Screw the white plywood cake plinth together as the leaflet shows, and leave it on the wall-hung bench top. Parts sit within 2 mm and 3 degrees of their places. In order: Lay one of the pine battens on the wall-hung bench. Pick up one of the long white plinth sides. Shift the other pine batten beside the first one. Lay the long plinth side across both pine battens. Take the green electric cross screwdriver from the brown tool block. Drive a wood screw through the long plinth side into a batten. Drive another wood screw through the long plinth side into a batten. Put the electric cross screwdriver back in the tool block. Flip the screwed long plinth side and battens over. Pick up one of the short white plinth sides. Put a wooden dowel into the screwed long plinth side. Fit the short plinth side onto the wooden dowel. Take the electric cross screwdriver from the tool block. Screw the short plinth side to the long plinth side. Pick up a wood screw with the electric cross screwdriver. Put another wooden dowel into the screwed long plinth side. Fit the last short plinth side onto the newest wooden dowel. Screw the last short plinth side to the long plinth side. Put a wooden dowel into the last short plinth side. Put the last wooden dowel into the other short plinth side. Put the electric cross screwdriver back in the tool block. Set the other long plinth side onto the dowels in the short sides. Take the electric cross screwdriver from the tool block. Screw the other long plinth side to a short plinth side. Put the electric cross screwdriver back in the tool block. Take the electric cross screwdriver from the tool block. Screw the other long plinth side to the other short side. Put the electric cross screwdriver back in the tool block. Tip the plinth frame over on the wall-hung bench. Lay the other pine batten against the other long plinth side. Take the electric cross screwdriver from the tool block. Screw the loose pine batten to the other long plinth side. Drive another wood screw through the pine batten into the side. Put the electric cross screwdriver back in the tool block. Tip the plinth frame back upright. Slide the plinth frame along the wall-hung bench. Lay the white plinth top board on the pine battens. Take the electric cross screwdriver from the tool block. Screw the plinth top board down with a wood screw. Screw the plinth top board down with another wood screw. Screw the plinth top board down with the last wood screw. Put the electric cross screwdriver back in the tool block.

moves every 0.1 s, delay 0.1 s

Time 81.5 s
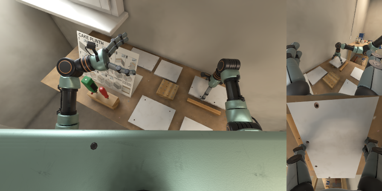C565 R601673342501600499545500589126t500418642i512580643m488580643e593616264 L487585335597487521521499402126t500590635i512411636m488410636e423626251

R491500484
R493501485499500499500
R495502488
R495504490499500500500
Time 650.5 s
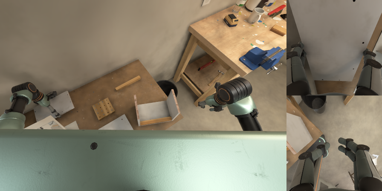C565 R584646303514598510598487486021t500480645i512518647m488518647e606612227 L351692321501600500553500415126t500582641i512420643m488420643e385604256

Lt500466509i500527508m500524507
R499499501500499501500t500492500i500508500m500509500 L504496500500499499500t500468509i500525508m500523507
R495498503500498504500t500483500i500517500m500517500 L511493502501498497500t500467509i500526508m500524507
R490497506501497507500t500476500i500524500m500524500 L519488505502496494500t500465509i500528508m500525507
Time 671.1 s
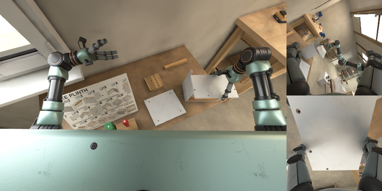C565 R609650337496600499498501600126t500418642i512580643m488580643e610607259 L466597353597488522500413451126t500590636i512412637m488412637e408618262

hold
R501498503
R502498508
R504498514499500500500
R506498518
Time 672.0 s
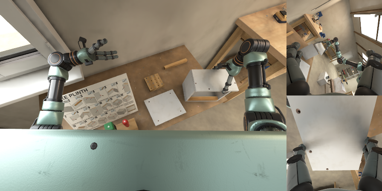C565 R613650348497600498499502600126t500418642i512580643m488580643e604606270 L466597353597488522500413451126t500590636i512412637m488412637e408618261

R504500511500500499500
R503502508
R501503504
R500502500
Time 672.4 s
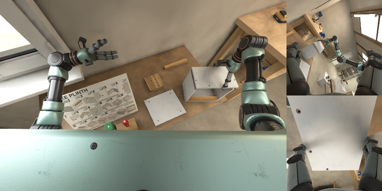C565 R615651353497600498499502600126t500418642i512580643m488580643e601605277 L466597353597488522500413451126t500590636i512412637m488412637e408618261

R500500499501500499500
hold
hold
hold
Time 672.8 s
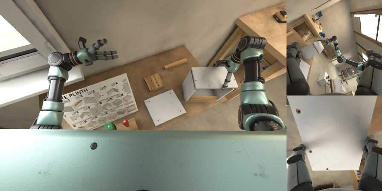C565 R615652354499600498499502600126t500418642i512580643m488580643e601605277 L466597353597488522500413451126t500590636i512412637m488412637e408618261

hold
R499499498
R499500498
hold
R499499499
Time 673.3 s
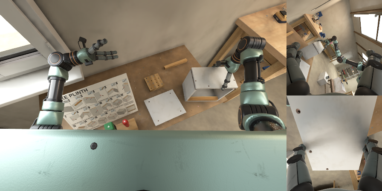C565 R615653354498600498499502600126t500418642i512580643m488580643e601605277 L466597353597488522500413451126t500590636i512412637m488412637e408618261

R499500499
R499500499
R499500499
R500500498500500501500
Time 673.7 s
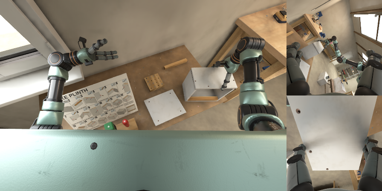C565 R615653354498600498499502600126t500418642i512580643m488580643e600606277 L466597353597488522500413451126t500590636i512412637m488412637e408618261

R500500498
R500500498500500501500
hold
R500499499500500501500
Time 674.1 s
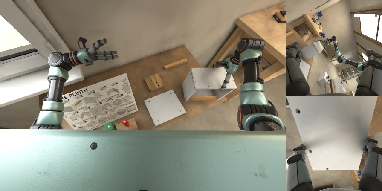C565 R615654354497600498499502600126t500418642i512580643m488580643e600605277 L466597353597488522500413451126t500590636i512412637m488412637e408618261

R500500499
R500500498500500501500
R499500498500500501500
R499501498i500470509m500469509
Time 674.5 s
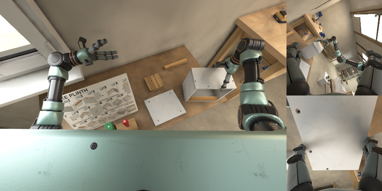C565 R615655354496600498499502600126t500419642i512580643m488580642e601605277 L466597353597488522500413451126t500590636i512412637m488412637e408618261

hold
R500501498
R500502499
hold
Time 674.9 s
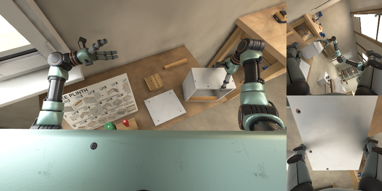C565 R615655354496600499498501600126t500419642i512581642m488581642e601605277 L466597353597488522500413451126t500590636i512412637m488412637e408618262

R500498499500500500500
hold
hold
hold
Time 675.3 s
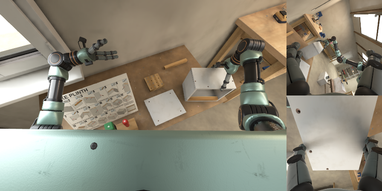C565 R615655354496600499498501600126t500419642i512581643m488580642e601605277 L466597353597488522500413451126t500590636i512412637m488412637e408618262

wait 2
R499499499t500527508i500479507m500479507
Rt500507503i500494502m500494502
Rt500499499i500501499m500501499
Rt500498499i500502499m500502499
Rt500497498i500503498m500503498
Rt500496497i500504497m500504497
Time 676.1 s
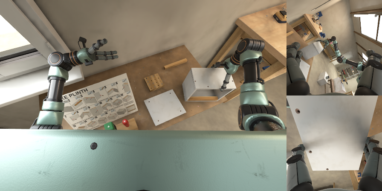C565 R615655354496600499499501600126t500416640i512583641m488583641e601605277 L466597353597488522500413451126t500590636i512412637m488412637e408618261

Rt500493495i500507495m500508495
Rt500495496i500504497m500505496
Rt500498498i500502499m500502499
hold
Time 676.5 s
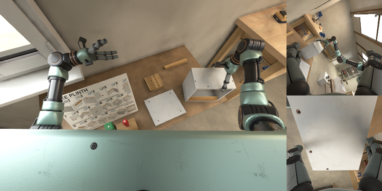C565 R615655354496600499499501600126t500410636i512588638m488589637e601605277 L466597353597488522500413451126t500590636i512412637m488412637e408618262

Rt500501501
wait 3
R500498498t500501501i500498501
R500491498t500505504i500494504m500491506
R500483499499501500500m500490507
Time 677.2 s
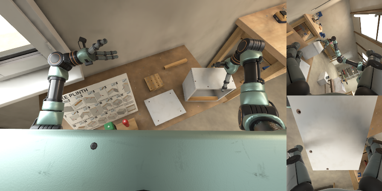C565 R615654353496600499498501600126t500412638i512586639m488587639e601605277 L466597353597488522500413451126t500590636i512412637m488412637e408618261

R498484501499507500500t500506504i500495503m500495503
R497490502500514500500t500507504i500495503m500495503
R496496502500517499500t500505503i500495503
R497497502500518499500t500501500i500499501m500501500
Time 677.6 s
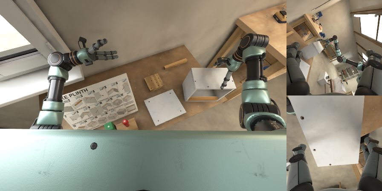C565 R614649354496600498512502599126t500419642i512581642m488580643e601604278 L466597353597488522500413451126t500590636i512412637m488412637e408618262

R496498502500518500500t500509504i500494503m500493503
R496498503500518500500t500501500i500499501m500499500
R496499503500518499500t500509503i500493503m500492503
R497499502500518499500t500497499i500501500m500502500
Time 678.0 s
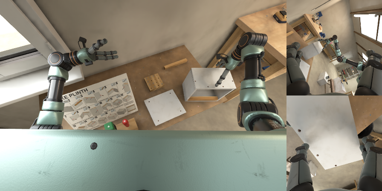C565 R613649356496600499538502592126t500424644i512577645m488576645e600604279 L466597353597488522500413451126t500590636i512412637m488412637e408618262

R496499502500519499500
R497498502499519499500m500504499
R497498502499518500500m500501499
R496498503500518500500
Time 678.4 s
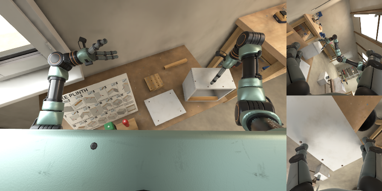C565 R612649357498600499562502578126t500422644i512578645m488578645e598605281 L466597353597488522500413451126t500590636i512412637m488412637e408618262

R496499503500518499500
R496499502500518499500
R497499502500518499500
R497498502500518499500
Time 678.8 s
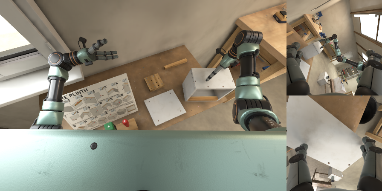C565 R610649359498600499581502559126t500421644i512578645m488578644e597604282 L466597353597488522500413451126t500590636i512412637m488412637e408618261

R496498502500518500500
R496499502500518500500
R496499503500518499500
R497498503500518499500
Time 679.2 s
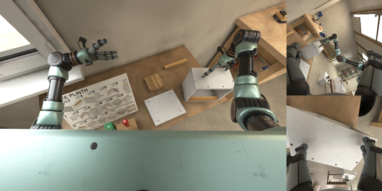C565 R609649361499600499595501532126t500421644i512578645m488578644e595604284 L466597353597488522500413451126t500590636i512412637m488412637e408618261

R497498502500518499500
R497499502500517499500
R497501502500515500500
R497504501500513500500
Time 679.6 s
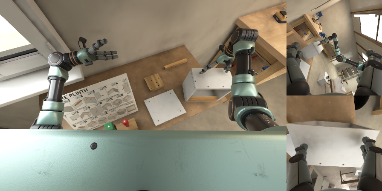C565 R608649362500600499599500510126t500421644i512578645m488578644e594604285 L466597353597488522500413451126t500590636i512412637m488412637e408618261

R498507500
R499508499500502500500
hold
hold
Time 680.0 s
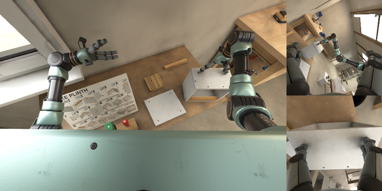C565 R607652363500600499600500501126t500421644i512578645m488578644e592605285 L466597353597488522500413451126t500590636i512412637m488412637e408618261

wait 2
R500502499
R500505498t500500499
R500507498
R500509498i500499500
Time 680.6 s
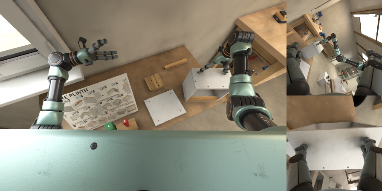C565 R607652363500600500600500501126t500421643i512579644m488578644e592605286 L466597353597488522500413451126t500590636i512412637m488412637e409618262

R500511498
R501513498t500501501i500498500m500499501
R501515498
R500517498t500502502
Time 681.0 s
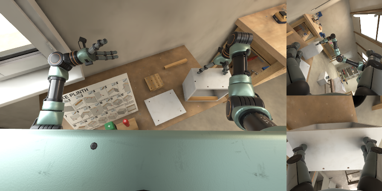C565 R608653364500600500600500501126t500420642i512579644m488579644e593605286 L466597353597488522500413451126t500590636i512412637m488412637e409618263

R500519498t500508504i500495502m500495502
R500520498t500515506i500490504m500490504
R501521498t500520507i500486505m500485505
Rt500522508i500485506m500484506
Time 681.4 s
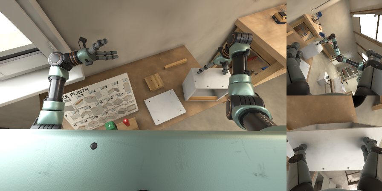C565 R608653364500600501600500501126t500420642i512579643m488579644e593605288 L466597354597488522500413451126t500590636i512412637m488412637e410618264

R501522498t500523508i500484506m500483506
hold
Rt500521507m500484506
Rt500519506i500487505m500486505
Rt500517506i500488505m500487505
Rt500516506i500489505m500488505
Rt500514505i500490504m500490504
R502503502t500512505i500492504m500491504
R501503499t500510504i500493503m500493503
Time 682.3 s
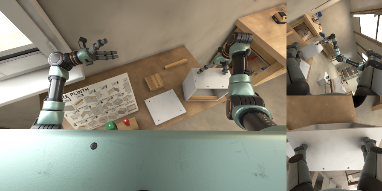C565 R608653365500600501600500501126t500420643i512578644m488579644e593605288 L466597354597488522500413451126t500590636i512412637m488412637e410618264

R501496498t500505502i500495502m500495502
R499480495t500501500i500499500m500499500
R500462495503500500500t500499500m500501500
R500452494509500500500t500494498i500504499m500504499
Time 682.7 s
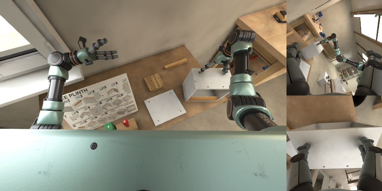C565 R607647362500600499600500501126t500428646i512573646m488573646e594604285 L466597353597488522500413451126t500590636i512412637m488412637e408618261

R500456493511500500500t500494497i500505498m500505498
R501470494508500500500m500503499
R501487498t500498499
hold
